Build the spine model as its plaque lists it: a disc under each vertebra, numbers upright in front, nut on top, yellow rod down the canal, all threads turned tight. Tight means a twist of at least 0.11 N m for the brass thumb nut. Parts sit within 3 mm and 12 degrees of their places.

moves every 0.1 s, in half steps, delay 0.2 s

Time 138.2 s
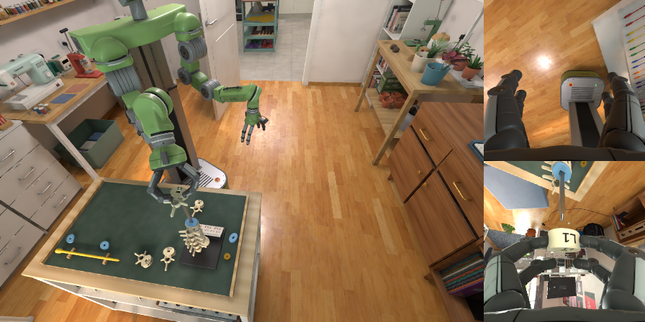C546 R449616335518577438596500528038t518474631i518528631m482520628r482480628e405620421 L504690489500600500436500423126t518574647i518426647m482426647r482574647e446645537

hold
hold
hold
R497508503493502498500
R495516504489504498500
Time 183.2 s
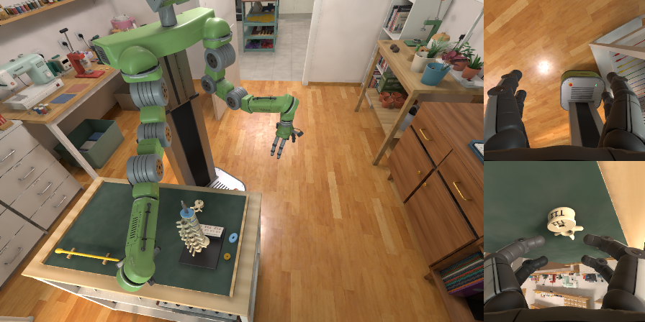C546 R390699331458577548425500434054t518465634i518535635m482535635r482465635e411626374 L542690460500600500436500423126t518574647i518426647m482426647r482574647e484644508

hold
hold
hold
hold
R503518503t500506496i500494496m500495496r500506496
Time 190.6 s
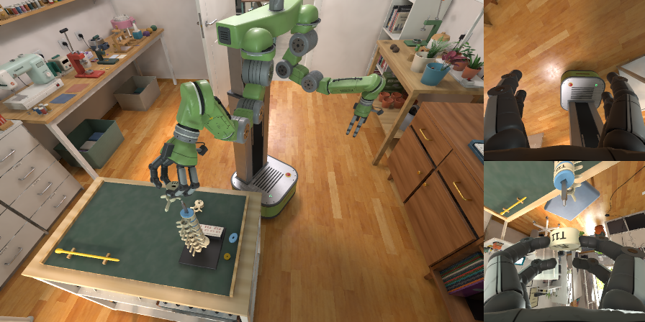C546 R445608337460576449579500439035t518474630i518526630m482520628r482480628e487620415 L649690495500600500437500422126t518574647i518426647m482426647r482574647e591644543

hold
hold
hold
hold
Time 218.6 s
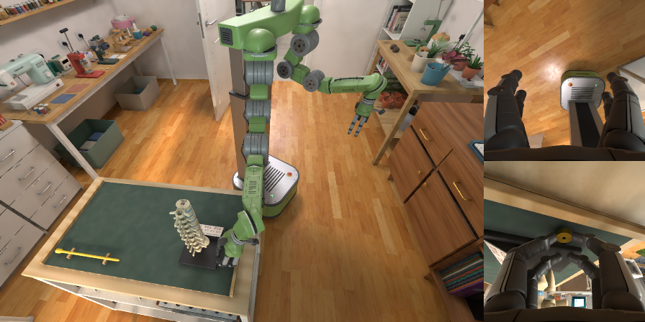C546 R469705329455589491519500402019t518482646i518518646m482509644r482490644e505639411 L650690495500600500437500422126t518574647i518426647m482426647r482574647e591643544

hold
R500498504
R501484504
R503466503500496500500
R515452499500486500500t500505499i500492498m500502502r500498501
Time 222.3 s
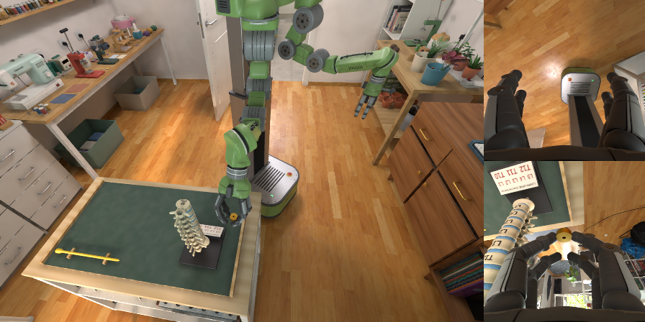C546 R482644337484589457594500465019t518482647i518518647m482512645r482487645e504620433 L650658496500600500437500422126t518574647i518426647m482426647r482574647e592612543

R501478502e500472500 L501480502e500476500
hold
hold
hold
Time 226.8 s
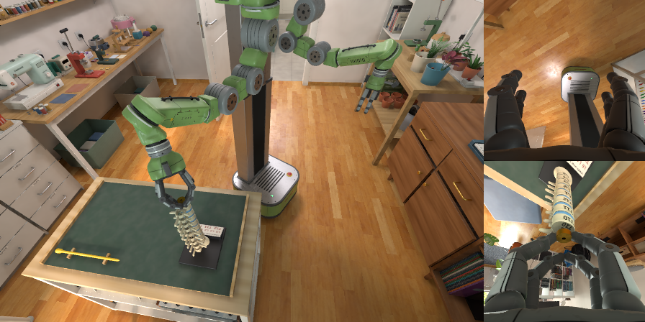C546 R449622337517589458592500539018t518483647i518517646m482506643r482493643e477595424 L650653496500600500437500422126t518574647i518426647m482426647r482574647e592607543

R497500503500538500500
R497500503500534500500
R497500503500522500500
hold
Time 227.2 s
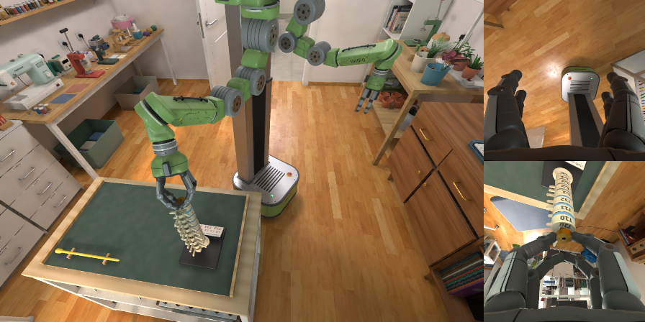C546 R448622337504589455600500509018t518483647i518517646m482506643r482493643e480598426 L650653495500600500437500422126t518574647i518426647m482426647r482574647e591607543

hold
R499500503504498500500t500508497i500489496m500497499r500503499
R499498503511496500500t500503499i500496499m500499500r500501500
R500500500518492502500t500499500i500501500m500501500r500499500
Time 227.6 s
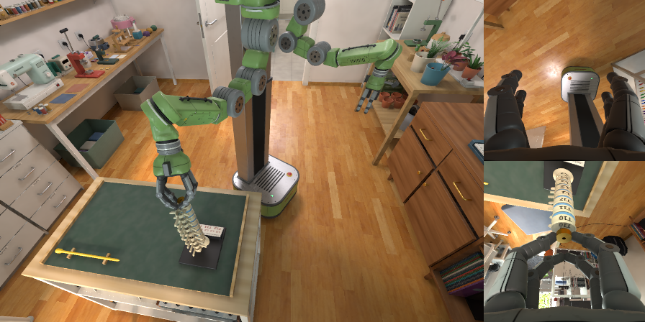C546 R448622337503590456600500506018t518483647i518517646m482506643r482493643e481598426 L650653496500600500437500422126t518574647i518426647m482426647r482574647e591607543

R501502497524490502500t500498500i500501500m500501500r500499500
R501502497529486504500t500498500i500501500m500502500r500498500
R504500499532478505500t500497500i500502500m500503500r500497500
R506500498530472506500t500496500i500504500m500507501r500493501
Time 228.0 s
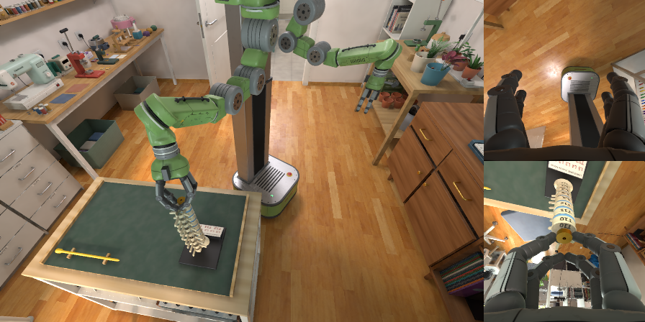C546 R448623336504595470599500512022t518481647i518519647m482507644r482492643e479588418 L650653496500600500437500422126t518574647i518426647m482426647r482574647e592607543

R506500500527464509500t500498500m500511502r500490502
R508500503521448509500i500502500m500510502r500490502
R511498507516432509500m500508502r500493502
R512498510509416507500i500499500r500495502
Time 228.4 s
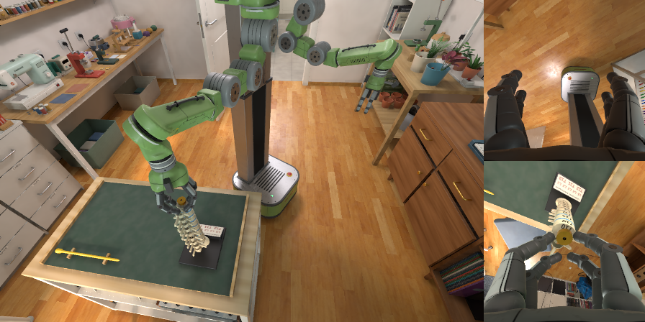C546 R449624336503600493593500536028t518478647i518523647m482515645r482485645e479575409 L650653495500600500437500422126t518574647i518426647m482426647r482574647e592607544

R512498515504402505500m500503501r500497501
R509498518501398502500
R505498519500398500500
R503500520500396500500
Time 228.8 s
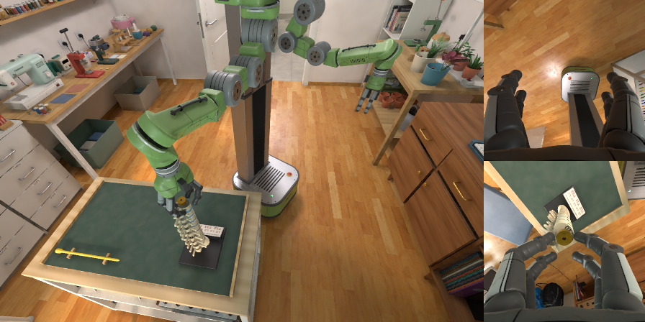C546 R451624338500600500550499586028t518478647i518522647m482521646r482479647e481578408 L650653496500600500437500422126t518574647i518426647m482426647r482574647e591607544

R500498517500404500500
R498496511499440498500
R498498507499478498500
hold
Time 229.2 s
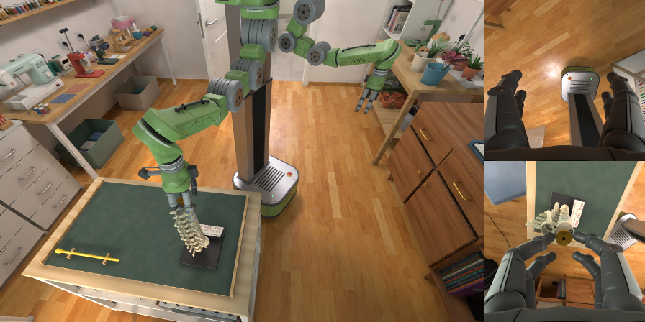C546 R452624341500600500481500598028t518478647i518522647m482521647r482478647e481583409 L650653496500600500437500422126t518574647i518426647m482426647r482574647e591607544

hold
R501496504500502500500t500503500i500496500m500497500r500503500
R501498504t500505500i500494500m500495500r500505500
R501498504500502500500t500505500
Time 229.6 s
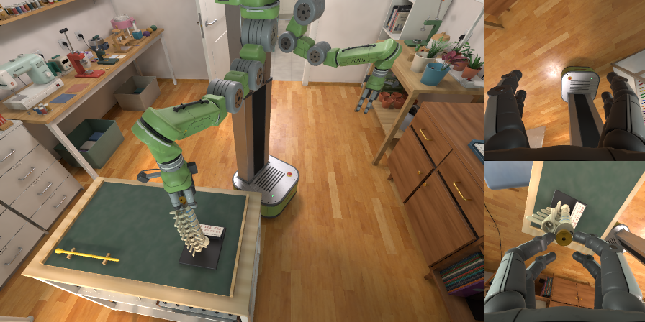C546 R451624341501600500476500597027t518478647i518522647m482521647r482478647e481583409 L650653495500600500437500422126t518574647i518426647m482426647r482574647e591607544

R501498504500504500500t500505500i500495500m500495500r500505500
Rt500504499i500494498m500496499r500504499
R501498504500506500500t500510496i500485494m500488495r500512495
R501498502500522500500t500516493i500476489m500481491r500519491
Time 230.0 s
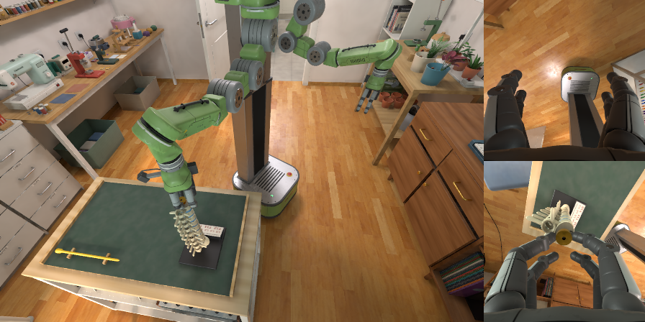C546 R452624341500600500478500598020t518482647i518518648m482516647r482483647e481583409 L650653496500600500437500422126t518574647i518426647m482426647r482574647e591607544

R501498497498544501500t500516493m500483492r500517492
R499498492498576501500t500517493i500476490m500488495r500512495
R498498488500602500500i500477490m500490496r500510496
R493496488500614500500m500491496r500509496
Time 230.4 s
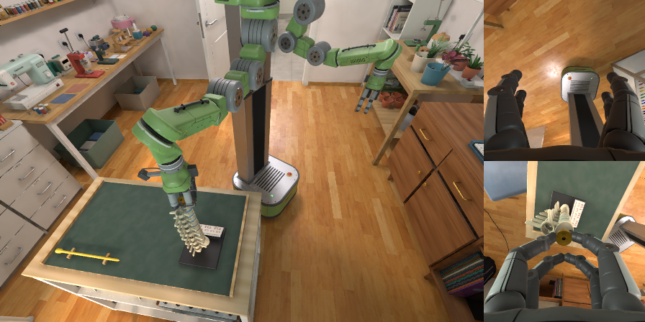C546 R452625340500600500513500599017t518483647i518517647m482505642r482494642e481580409 L650653495500600500437500422126t518574647i518426647m482426647r482574647e591607544

R489496489500616500500t500515494i500478491r500509496
R486498492500618500500i500479491m500492496r500508496
R485498495500616500500t501514495i500480492m500493497r500507497
R484496497500616500500
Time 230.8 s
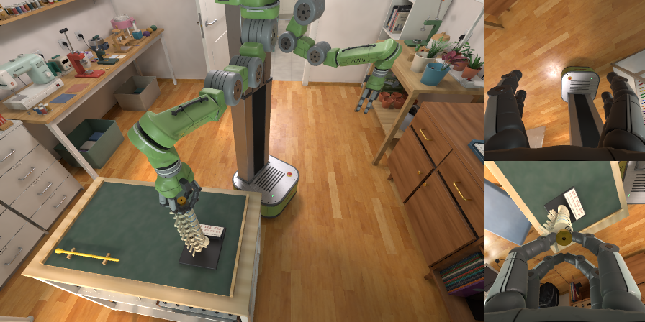C546 R450625337501600500578499563017t518483647i518517647m482505642r482494642e480571407 L650653495500600500437500422126t518574647i518426647m482426647r482574647e591607544

R482498503501616502500t501513495m500494497r500506497
R481498507501616502500t500513495i500481493r500506498
R483496511498616501500t500512495i500482493m500495498r500505498
R486498514498616501500m500496498r500504498
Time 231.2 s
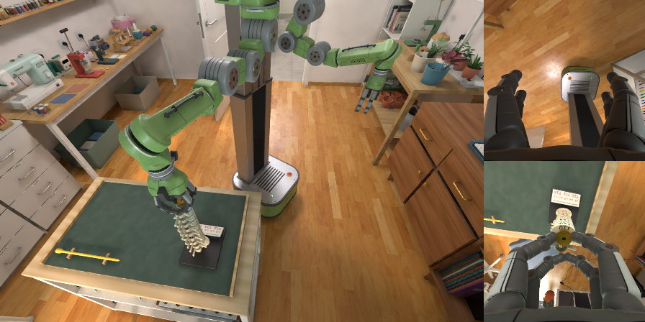C546 R446625336500600501598500480017t519483647i518517647m482506643r482494643e478562406 L650653496500600500437500422126t518574647i518426647m482426647r482574647e591607544

R487498518500616500500i500483493r500504498
R491498521500616500500t500511496i500483494
R495498521500616500500
R500498522500616500500
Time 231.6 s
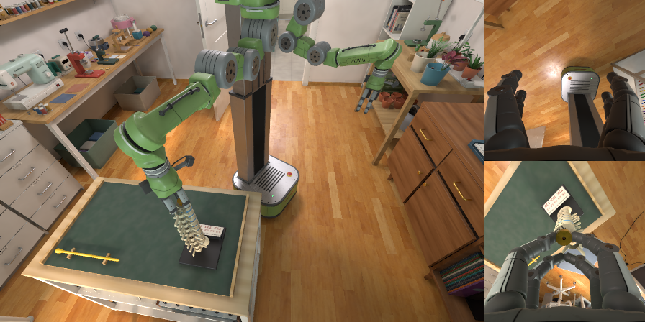C546 R443625338500600500546500411018t518483647i518517647m482506643r482493643e477562408 L650653496500600500437500422126t518574647i518426647m482426647r482574647e591607544

R502498523500618500500
R506498521502618499500
R510498520502616499500
R513498517500616500500i500484494m500497499r500503499
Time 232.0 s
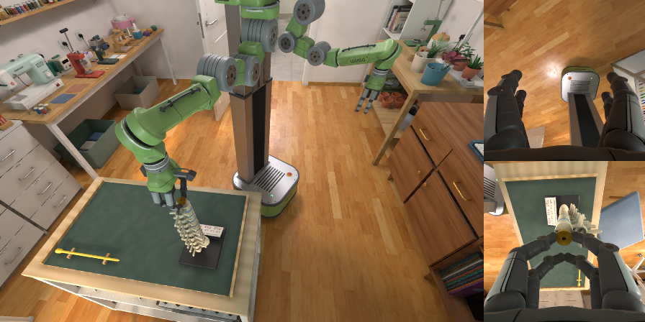C546 R443625342500600500451500413018t518483647i518517647m482506643r482493643e478566412 L650653496500600500437500422126t518574647i518426647m482426647r482574647e592607544

R516498513500616500500
R517498511500616500500
R517498506500618500500t500510496i500485494
R518498502500618500500m500497499r500503499
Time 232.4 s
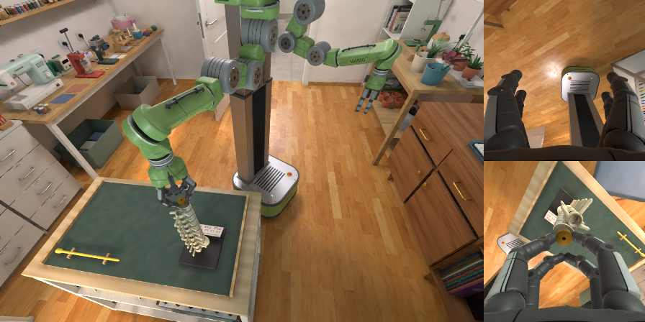C546 R447625345500600500402500482018t518483647i518517647m482506643r482493643e480569414 L650653496500600500437500422126t518574647i518426647m482426647r482574647e592607543

R517498500500608500500
R511498500500568500500
R503498503500524500500
Re494548489
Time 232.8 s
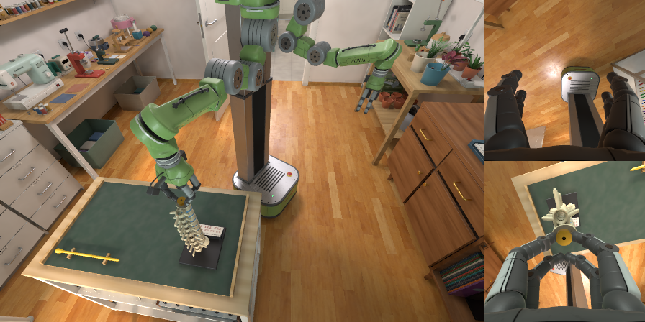C546 R450625344500600500413500550018t518483647i518517647m482506643r482493643e482569414 L650653495500600500437500422126t518574647i518426647m482426647r482574647e592607543

Re494548489
hold
hold
R500498504500494500500t500508497i500488496r500502499e496506495
R498498505500482500500t500503499i500496499m500499500r500501500
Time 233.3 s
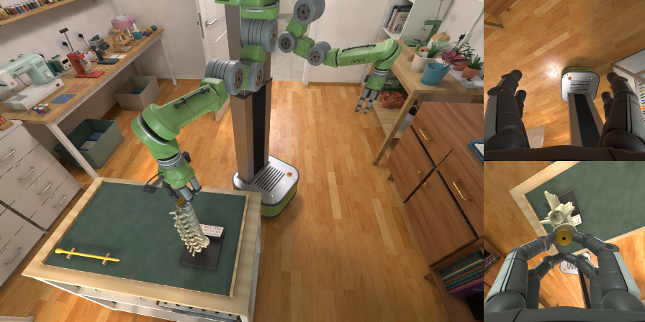C546 R450625344500600500416500554018t518483647i518517647m482506643r482493643e482569414 L650653495500600500437500422126t518574647i518426647m482426647r482574647e591607544

R492498507500446500500t500499500i500501500m500501500r500499500e494522496 Le500498500
R488498507499410498500t500499500i500501500m500502500e490528495 Le500494500
R483498506499392498500t500498500i500501500m500502500r500498500e486524492 Le500494500
R482498503500390500500t500498500i500502500m500503500r500497500e488516490
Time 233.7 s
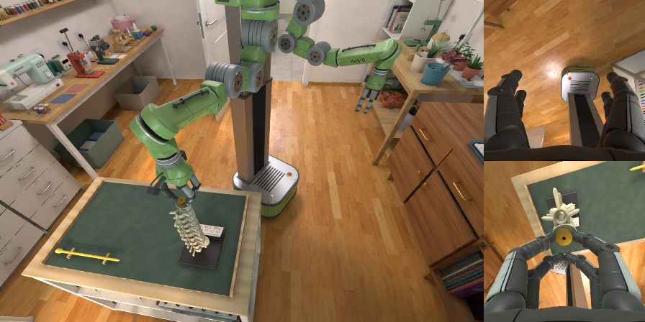C546 R448625345500600500401500517022t518481647i518519647m482507644r482492643e481574414 L650653496500600500437500422126t518574647i518426647m482426647r482574647e591607544

R482498498500390500500t500496500i500504500m500507501r500492501e489516487 Le502502499
R485498495500390500500i500503499m500510502r500490502
R489496493498390501500t500499499m500510502r500490502
R490498491498388501500i500500499m500508502r500493502
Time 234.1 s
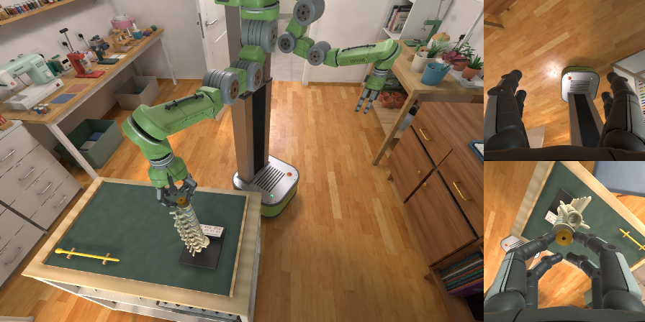C546 R444625343500600500428500430029t518477647i518522647m482515645r482484645e478577412 L650653495500600500437500422126t518574647i518426647m482426647r482574647e591607544

R493498488500390500500t500501500
R495498487500390500500m500503501r500497501
R499498487499390498500
R504496488499388498500
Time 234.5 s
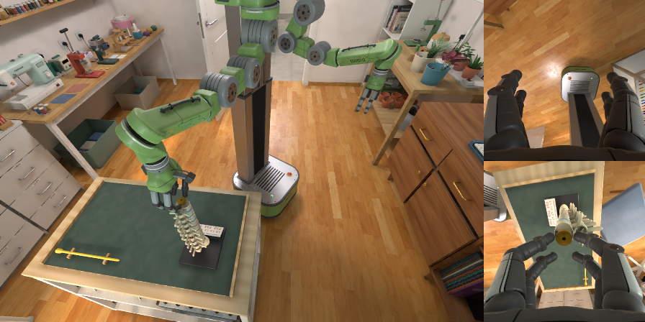C546 R443625340500600500504500400028t518478647i518522646m482521646r482479646e476577408 L650653496500600500437500422126t518574647i518426647m482426647r482574647e591607544

R508496488498388501500
R509498490498390501500
R512498493498390501500
R516496496498390501500
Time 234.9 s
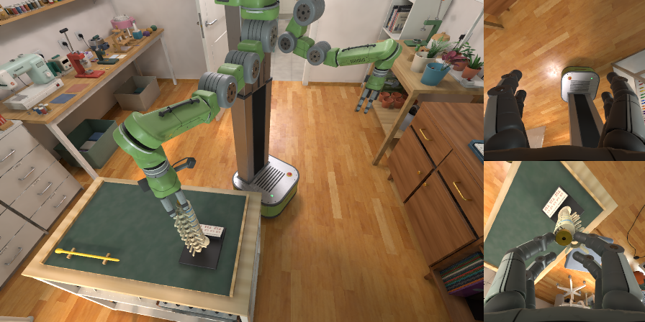C546 R444625337500600500577500436028t518478647i518522646m482522646r482478646e477575406 L650653495500600500437500422126t518574647i518426647m482426647r482574647e591607544

R516498498500388500500
R518498502500388500500
R517496506500390500500
R517498511500390500500
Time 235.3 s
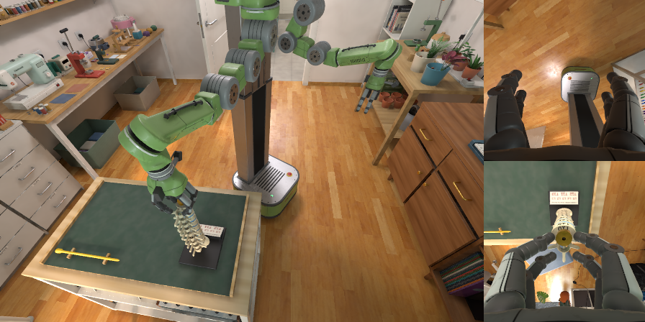C546 R448625336500600500600500505028t518478647i518522646m482522646r482478646e478577405 L650653496500600500437500422126t518574647i518426647m482426647r482574647e591607544

R513498512499390498500
R512498515499390498500
R512498519500390500500
R508498521500390500500
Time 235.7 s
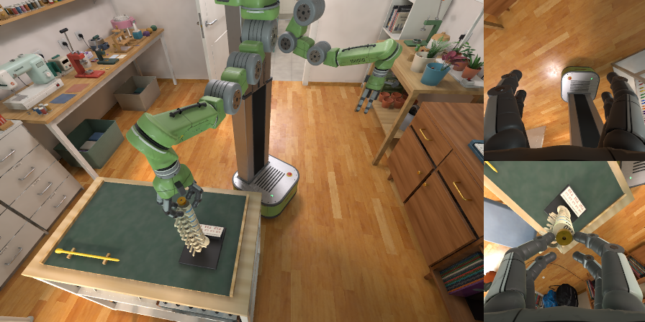C546 R451625337501600500563500578028t518478647i518522646m482522646r482478646e480583406 L650653496500600500437500422126t518574647i518426647m482426647r482574647e591607544

R503498520500390500500
R501498521500398500500
R499498515500436500500
hold
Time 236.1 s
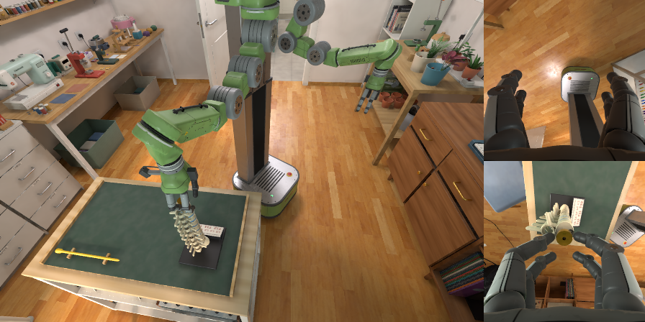C546 R452625341500600500486500599028t518478647i518522646m482522646r482478646e481588408 L650653496500600500437500422126t518574647i518426647m482426647r482574647e591607544

hold
hold
Rt500506500i500496500m500495500r500504500
hold
R501496504500502500500t500506499i500496500r500504500
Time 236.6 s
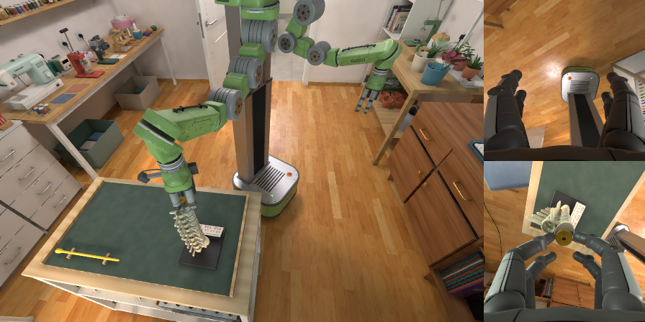C546 R452625341500600500477500597028t518478647i518522646m482522646r482478646e481589408 L650653495500600500437500422126t518574647i518426647m482426647r482574647e591607544

Rt500500499i500496500m500496500r500505500
R500498504500502500500t500504498i500496499m500497499r500503499
R500498504500508500500t500511496i500487495m500488495r500512495
R501498502500524500500t500517493i500479491m500481491r500518491
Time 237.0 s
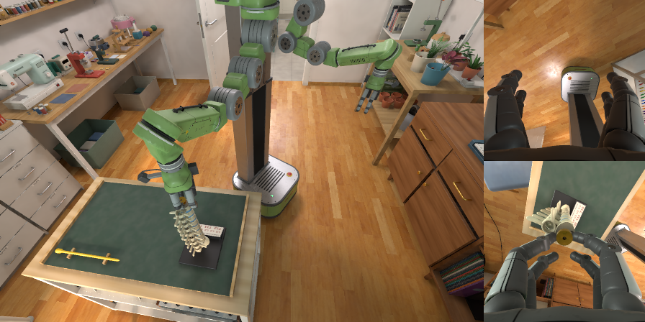C546 R452625341500600500478500598021t518481647i518519647m482516646r482483646e481588408 L650653495500600500437500422126t518574647i518426647m482426647r482574647e591607544

R501498497500544500500t500517494r500516493
R500496494500574500500t500517493i500479491m500489495r500511495
R498496490498602501500
R494496489498614501500t500517493i500478491m500490496r500510496
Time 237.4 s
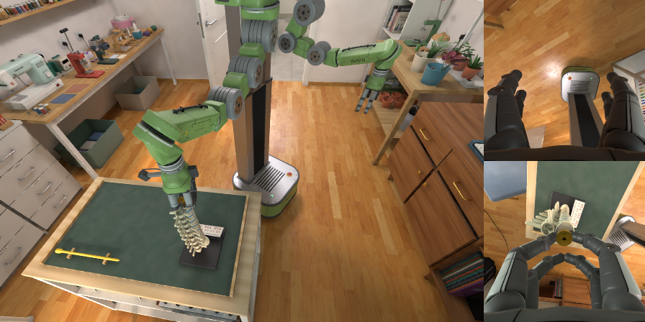C546 R452625340500600501504499600018t518484646i518517646m482505642r482494642e480586407 L650653495500600500437500422126t518574647i518426647m482426647r482574647e591607544

R490496491500618500500t500518493i500477490m500489495r500511495
R488496492500616500500
R485496495500616500500
R485496499500618500500t501517493i500478491m500490495r500510496e493474498
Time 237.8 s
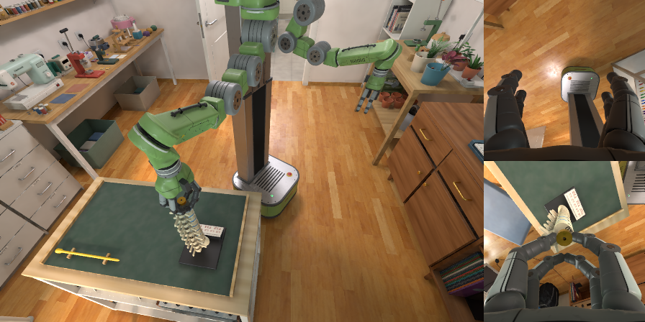C546 R450625337500600500578499563017t518484646i518517646m482505642r482494642e479579406 L650653495500600500437500422126t518574647i518426647m482426647r482574647e591607544

R484496504501616502500t501516493i500479491m500491496r500509496e492482501
R483496506501616502500t500515494i500480492m500492496r500508497e492484501
R485498510500616500500t500514494i500481493m500493497r500507497e491486505 Le500500500
R487496516498616501500i500482493r500506497
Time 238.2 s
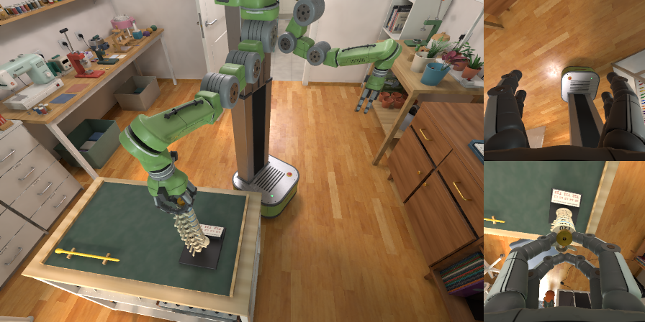C546 R446625336500600501595500469017t519484647i518518646m482505642r482494642e478574405 L650653495500600500437500422126t518574647i518426647m482426647r482574647e591607544

R489496517498616501500m500494497
R492498518500616500500t500513495i500483493r500505498
R495498521500618500500m500495498
R500496522500618500500
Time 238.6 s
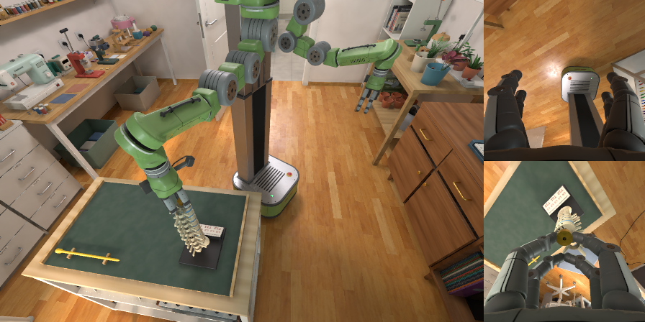C546 R443625339500600500537500407018t518484647i518518646m482505642r482494642e477573408 L650653496500600500437500422126t518574647i518426647m482426647r482574647e592607544

R503496520500618500500e502502512
R505498519500616500500e504514509
R509498518500616500500t500512495i500484494m500495498r500504498e506512511 Le500502500
R513498517500618500500i500485494m500496498e508506510 Le500504500
